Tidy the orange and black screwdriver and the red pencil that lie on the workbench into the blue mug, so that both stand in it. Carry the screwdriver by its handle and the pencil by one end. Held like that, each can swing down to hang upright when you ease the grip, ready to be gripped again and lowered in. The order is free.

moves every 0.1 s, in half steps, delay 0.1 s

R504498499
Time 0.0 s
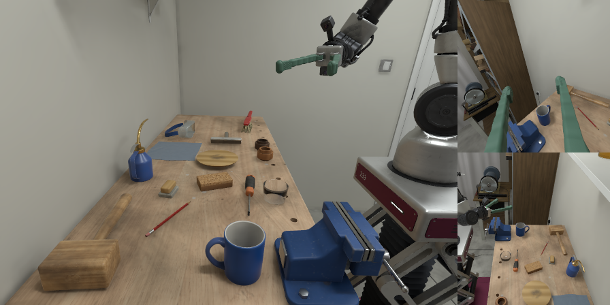C521 R543503384439515423422502562096e632424408

R487504499
R463512495
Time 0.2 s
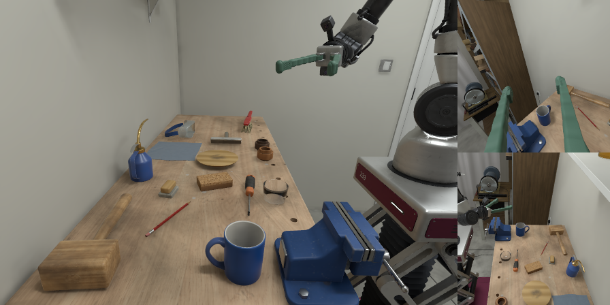C521 R541504384439515423422502562096e631424408

R436520491501500499500
R416528486504500499500
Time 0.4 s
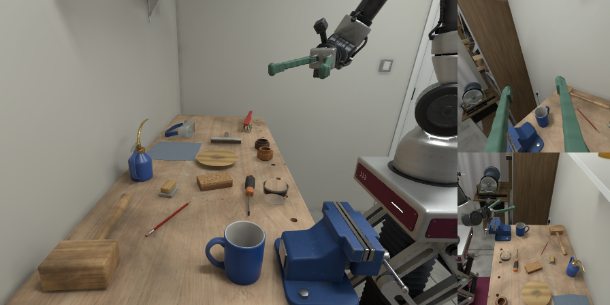C521 R534506383439516422422502562096e625425411

R403534482506500497500
R396540481507500496500
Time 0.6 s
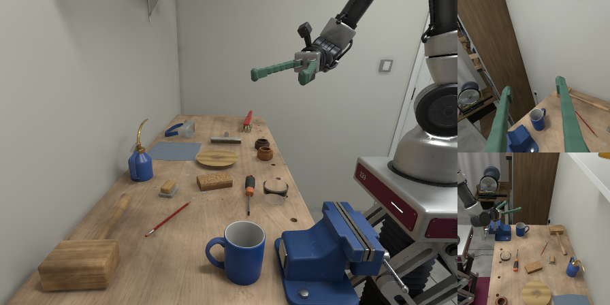C521 R523510381440518422421501561096e616428415

R395544482511500494500
R395546482515502493500
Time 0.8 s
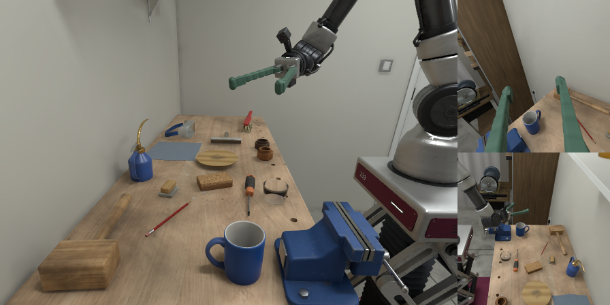C521 R511515379441523422420501561096e607431417

R396548481517502491500
R398550482520500488490
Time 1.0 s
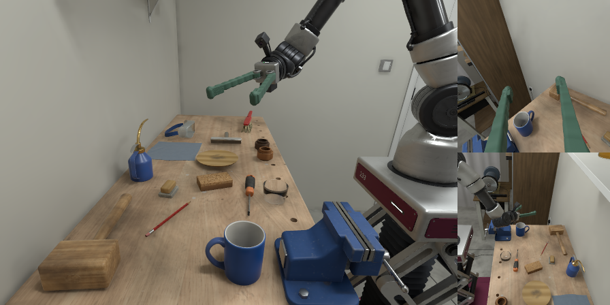C521 R499521377443529424420500560096e598435418

R399554484522500488500
R401560482525500485485
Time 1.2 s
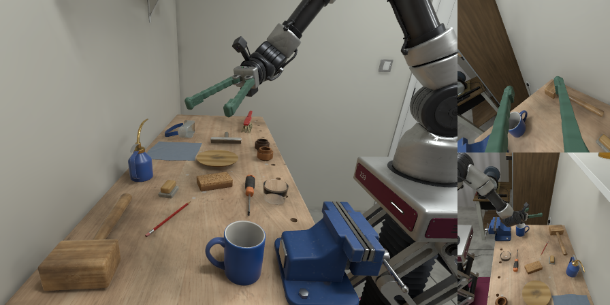C521 R488527376445538425419500559086e590439418

R405566483529498484500
R408568486531498482487
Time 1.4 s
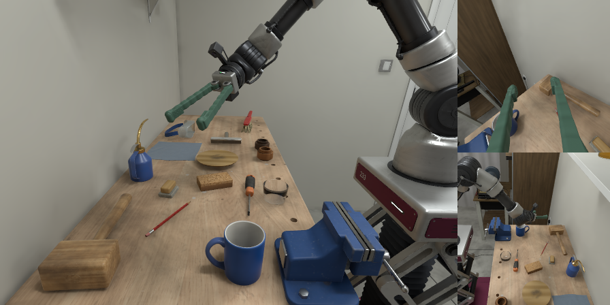C521 R477534374450549429418499557075e582444415

R412574488534498482500
R419582486535496481485
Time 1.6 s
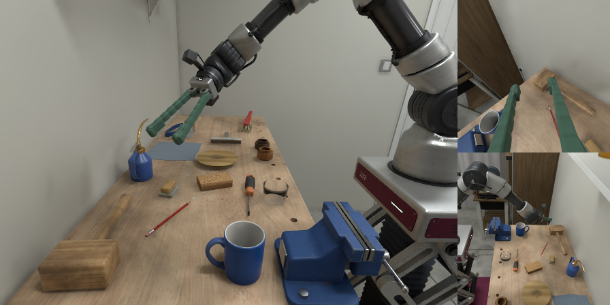C521 R467543372455561434417499555062e573451411

R429592487536496479500
R439602491538496478488
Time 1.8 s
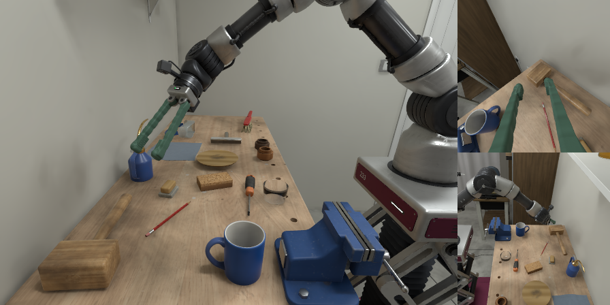C521 R458553371463572442415499553047e564461404

R459610494536494479500
R483614498534494482500
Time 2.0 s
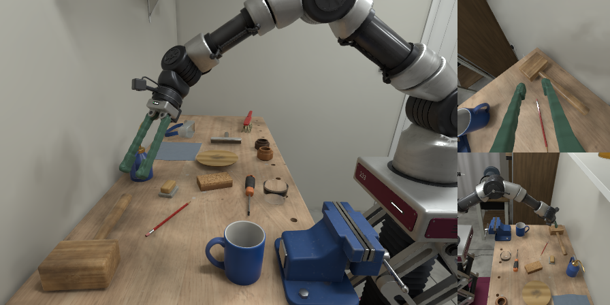C521 R453565370472583451413500550036e555473396

R506610503525496485500
R524602507517500491500
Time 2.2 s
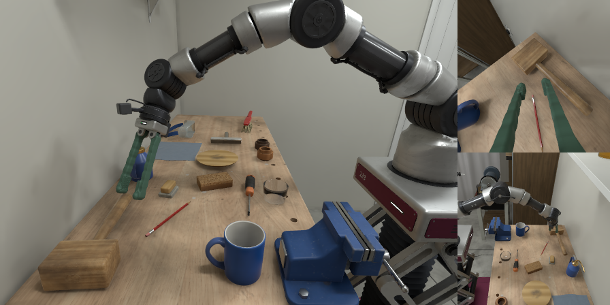C521 R452577370478589459412501548036e551482392

R534582508508500497500
R534556508504500501500
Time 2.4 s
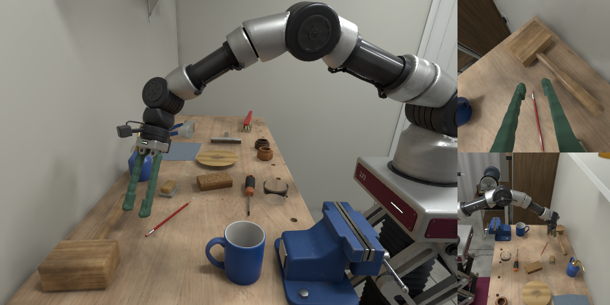C521 R456587371480590462412501548036e550484390

R524530507
hold
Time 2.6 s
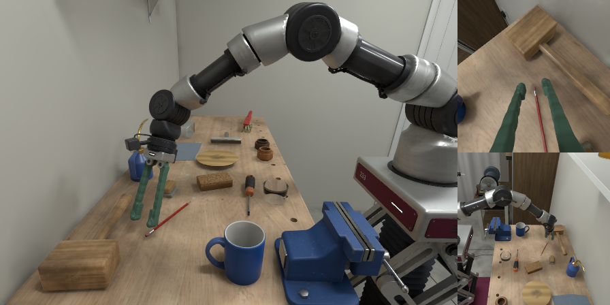C521 R458591371480590463412500548036e550484390

hold
hold
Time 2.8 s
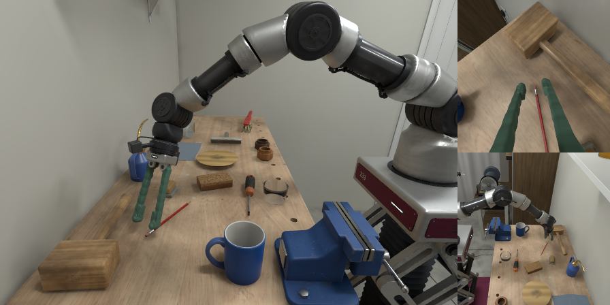C521 R458591371479591463412500548036e550484391

hold
R504498501
hold
R506496503
hold
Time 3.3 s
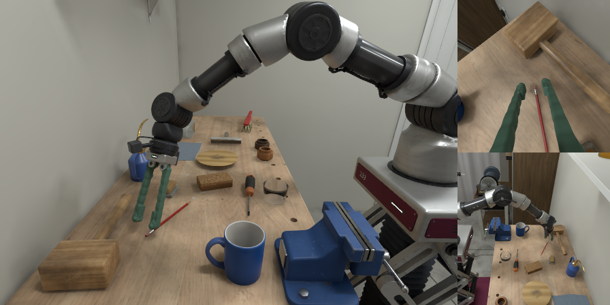C521 R458591371480591463412500548036e550483391

hold
hold
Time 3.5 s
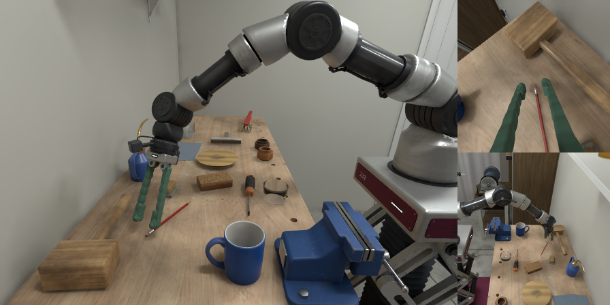C521 R459591372480591463412500548036e550483391

hold
R506502503
R506506503
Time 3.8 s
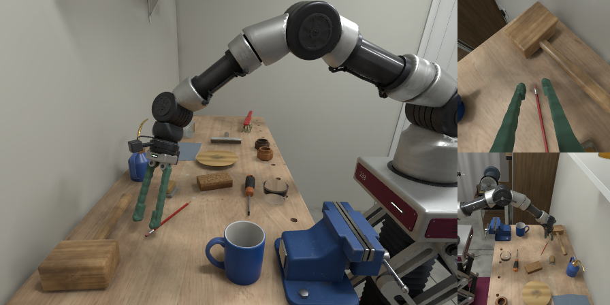C521 R459591372480591463412500548036e550483391

R506506503
R507506504
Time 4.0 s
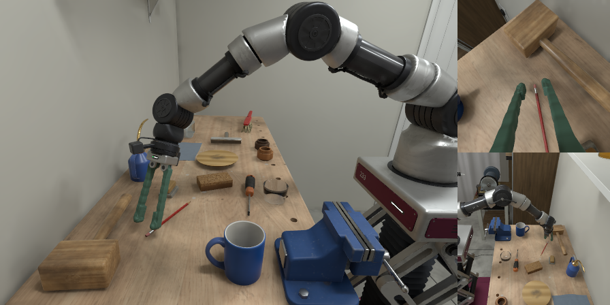C521 R459592372480591463412500548036e550484391

R507504504500502500500
R504504504
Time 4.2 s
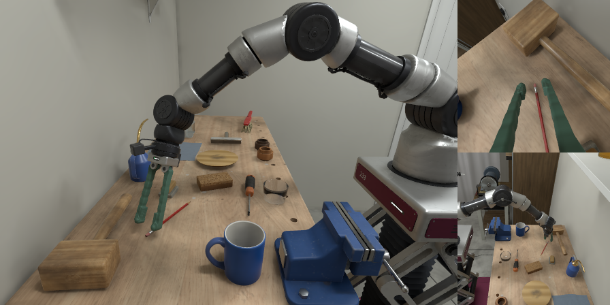C521 R459593372480591463413500549036e550484391

R506506503
R507506504
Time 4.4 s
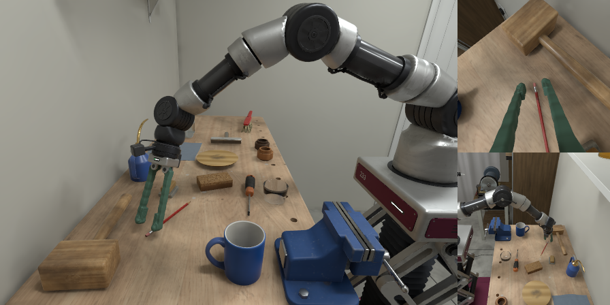C521 R459594373480591463413500549036e550484391

R507506504
R507506504
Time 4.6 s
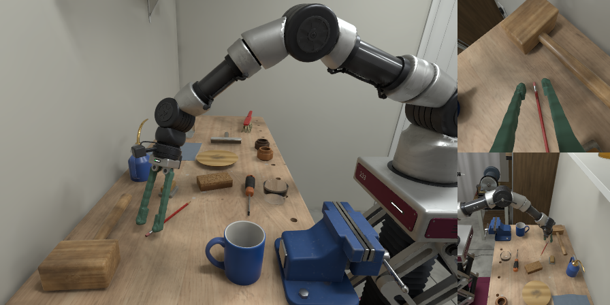C521 R460595373479591463413500549036e550484392

R506506503
R504506501
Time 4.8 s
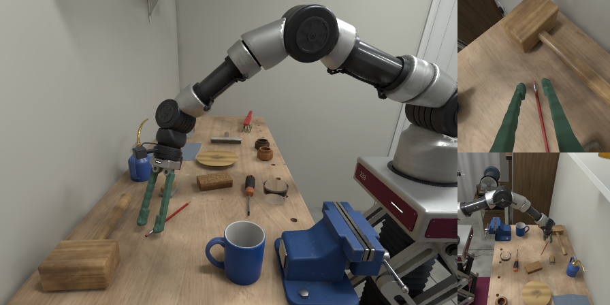C521 R460596373480591463413500549036e549485392

R503506500
R503506500
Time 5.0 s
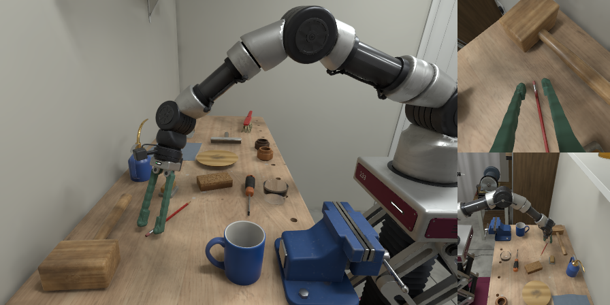C521 R460597373480591463413500549036e549486392

R504506501
R504506501
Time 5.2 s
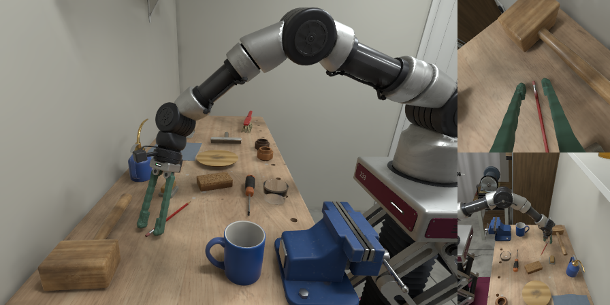C521 R460598373480591463413500549036e549486392

R504506501
R503506500
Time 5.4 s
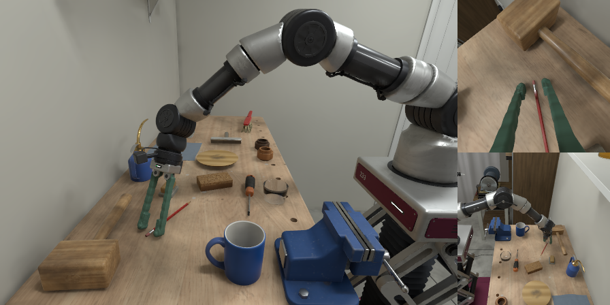C521 R460599373480591463413500549036e549487392

R503506500
R506498500
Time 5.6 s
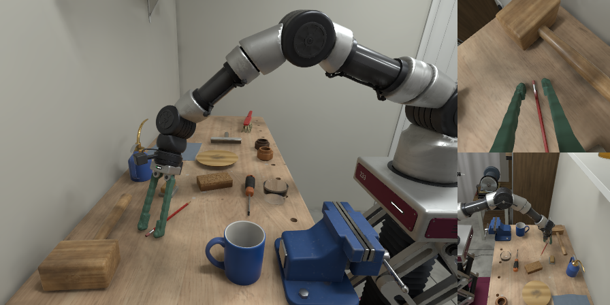C521 R460599373479591463413500549036e549487392

hold
hold
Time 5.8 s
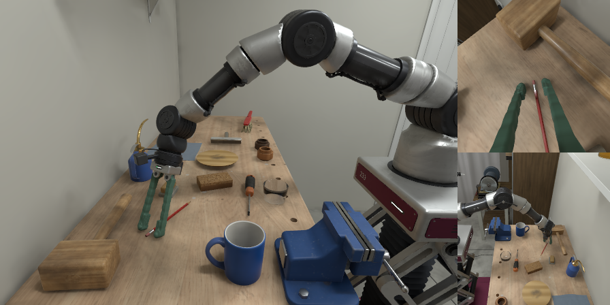C521 R460599373480591463413500549036e549487392

hold
hold
hold
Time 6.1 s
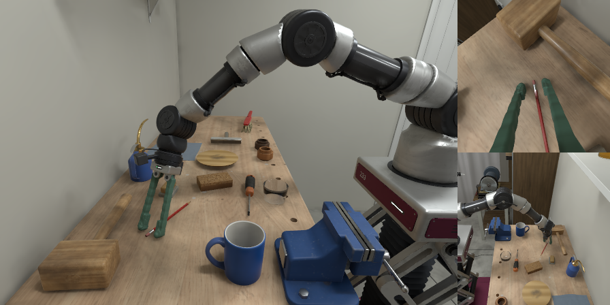C521 R460599373480591463413500549037e549487392

R503498500
R503500500500500500490
R503500500500500500470
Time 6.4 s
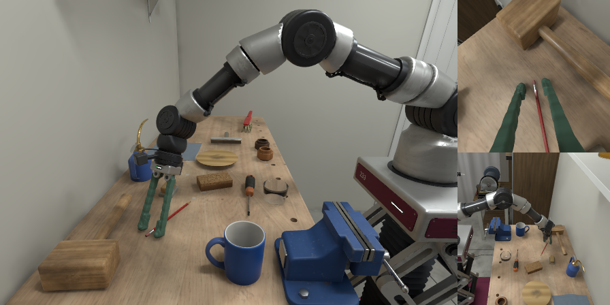C521 R460599373480591463413500549031e549487392

hold
hold
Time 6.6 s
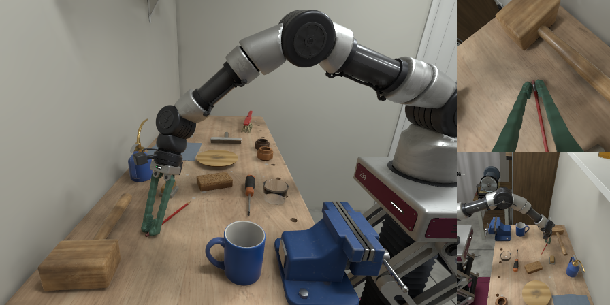C521 R460599373480591463413500549006e549487392

hold
hold
R504474499
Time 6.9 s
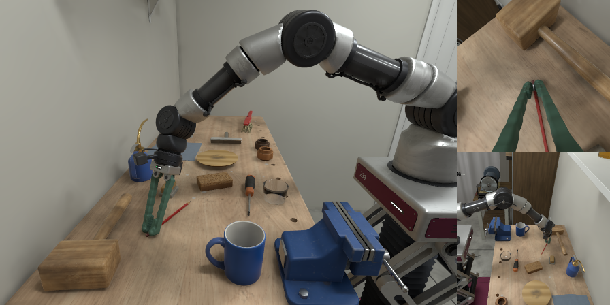C521 R460599373480591463413500549006e549487392

R503444497
R507412493499500501500
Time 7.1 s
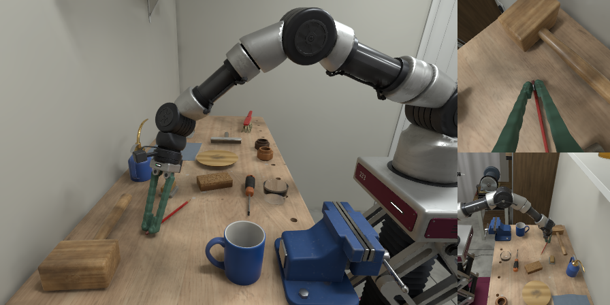C521 R460594373480591463413500549006e550484391

R514394486494498503500
R522384477483496506500
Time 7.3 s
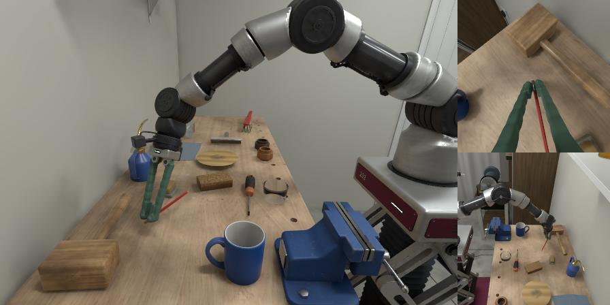C521 R461583371479590462412500548006e554476391

R533384471472494509500
R545388465462490513500
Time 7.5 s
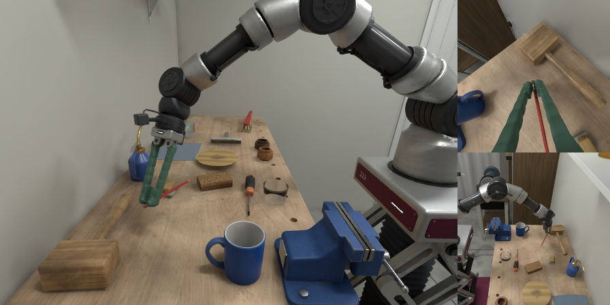C521 R464570368476585453411501546006e559467395

R552394458454488516500
R561400451444488518500
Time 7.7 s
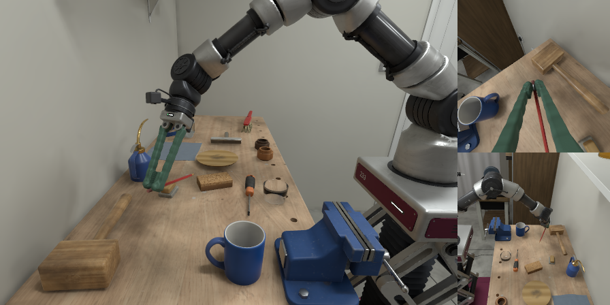C521 R469559363473574439409502542006e564460403

R567408448440488520500
R574418443440488522500e496516571
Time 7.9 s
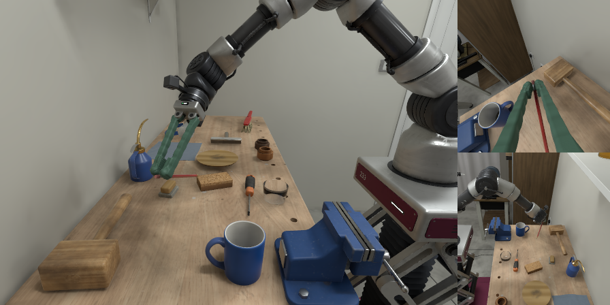C521 R476549357471557423408504538006e568456412

R581428439440490522500e486530561
R588438435442490522500e477540553
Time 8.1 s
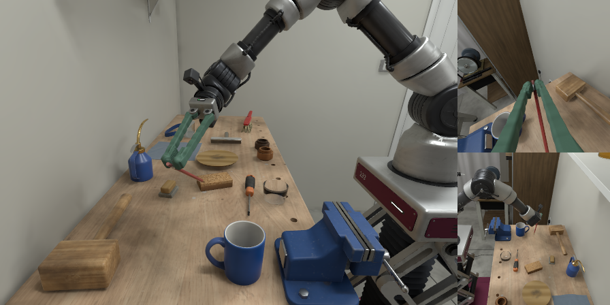C521 R485541350470537412406503534006e571455419

R591448435447492521500e468546539
R591466435459494516500
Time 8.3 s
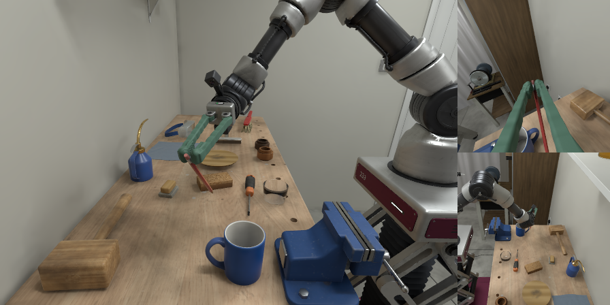C521 R494536343470517406405501531006e571456423

R586482436473494510500
R568492449486496506500
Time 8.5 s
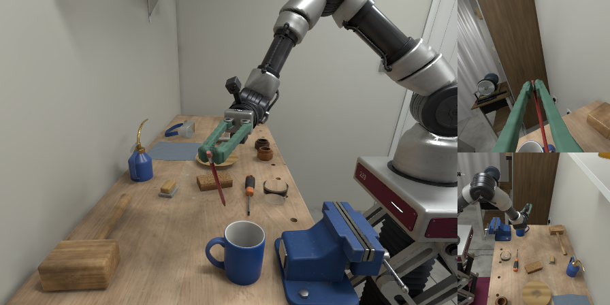C521 R503534336470506405405500530006e570457423

R550500465
R528502482
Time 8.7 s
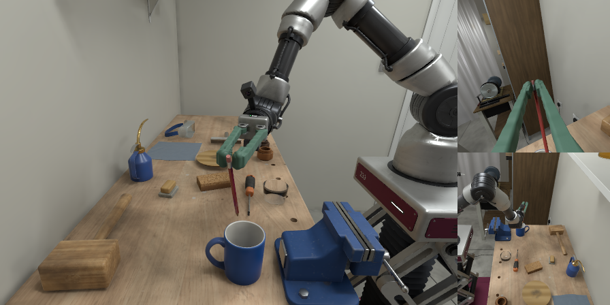C521 R508534332471504405404500530006e569457422

R510498493
R504498499
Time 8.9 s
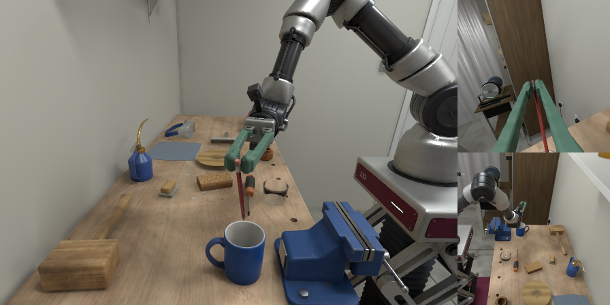C521 R509534331471503404404500529006e569457422

hold
hold
hold
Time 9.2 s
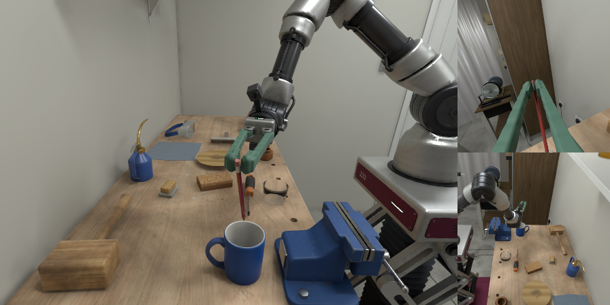C521 R509534331471503404404500529006e569457422

R504510504
R507526510499500499500
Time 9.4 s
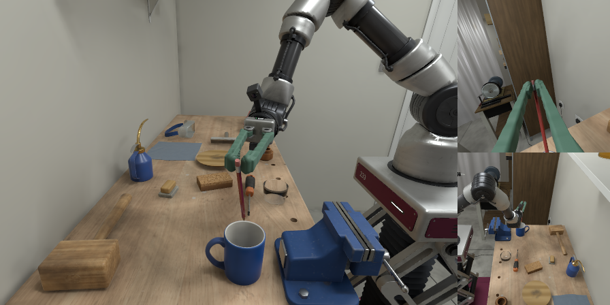C521 R509535331471504404404500529006e569458422

R507538510
R506546508
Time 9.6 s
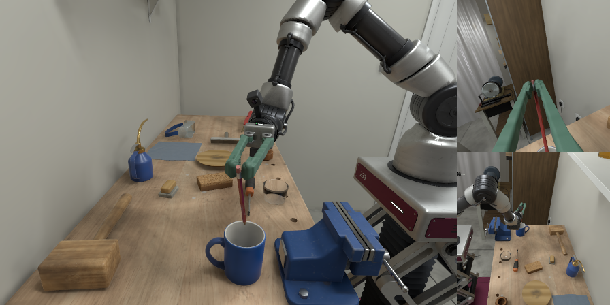C521 R510539332471503404404501529006e566461424

R507556507503500500500
R507562510
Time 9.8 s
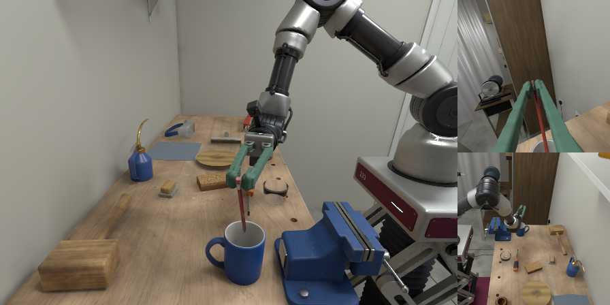C521 R510545333471504404404501529006e563466425

R507560507507500498500
R506556506508500497500
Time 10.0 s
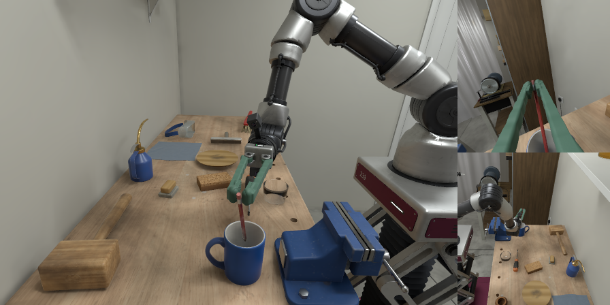C521 R511552334471506404404501529006e560470425

R506546503507500498500
R506538503506500500500
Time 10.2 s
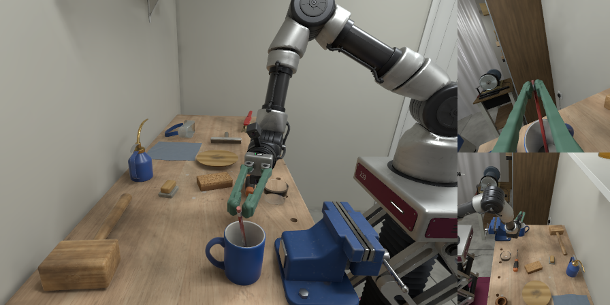C521 R511558334471508405404501529006e558473425

R504528504
R506520503501500499500
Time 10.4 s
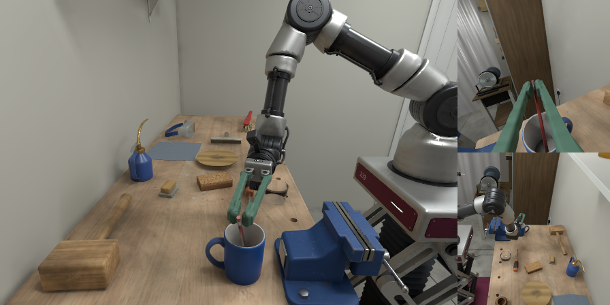C521 R511561335471509405404500529006e557475425

hold
R503502500
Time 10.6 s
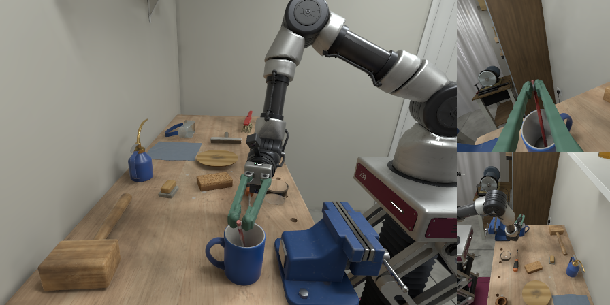C521 R511563335471510405404501529006e557476426

hold
hold
hold
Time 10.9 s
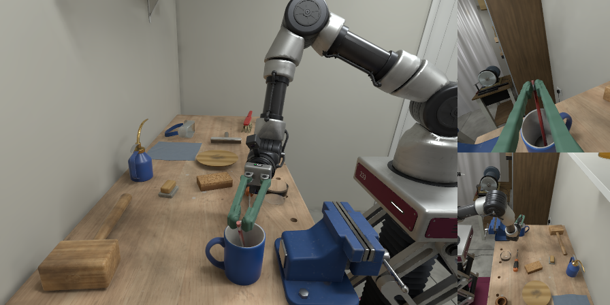C521 R511563335471510405404501529006e557476426

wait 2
R504496499
hold
R506498500
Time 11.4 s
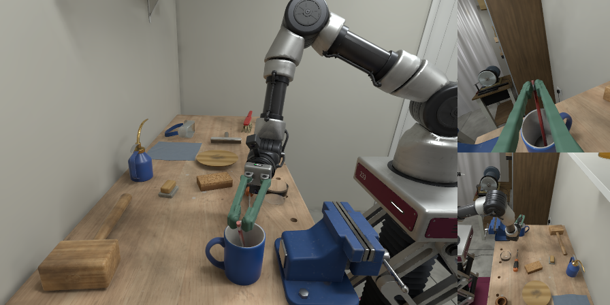C521 R511563335471510405404501529006e557476425

hold
hold
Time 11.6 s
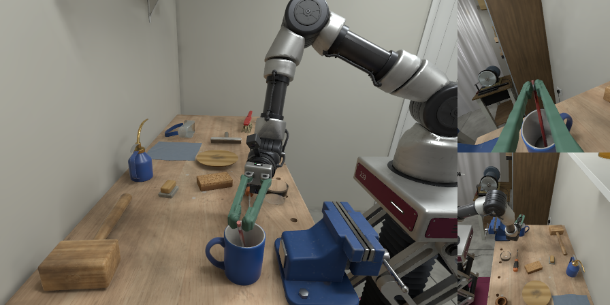C521 R511563335471510405404501529006e557476426

R504498499500500500528
hold
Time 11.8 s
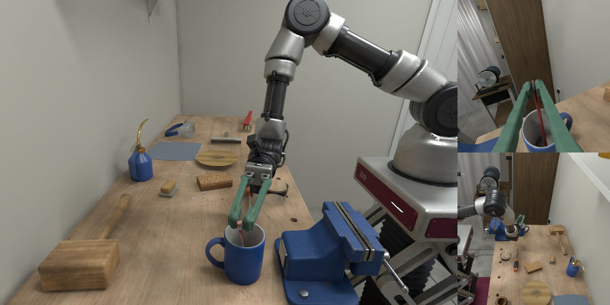C521 R511563335471510405404501529006e557476425

hold
R503498500
